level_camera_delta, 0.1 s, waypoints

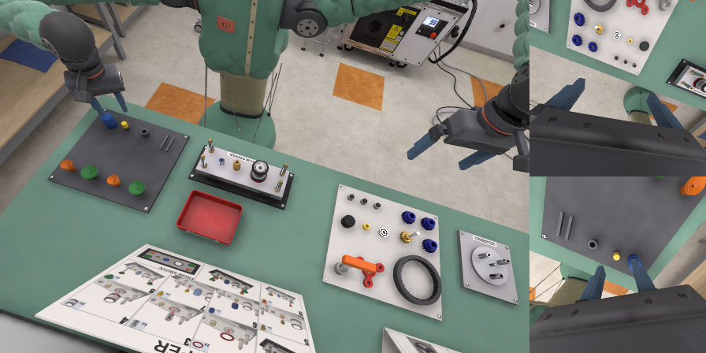R -343 578 463, 1 100 -1, -92 0 -39, 46. L 433 405 267, 0 100 0, -99 0 14, 110. Base. Camera 678, 12 89 44, 99 -13 0

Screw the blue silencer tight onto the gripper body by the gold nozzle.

R471515510501493500500 L500500499500500500500 B500500500
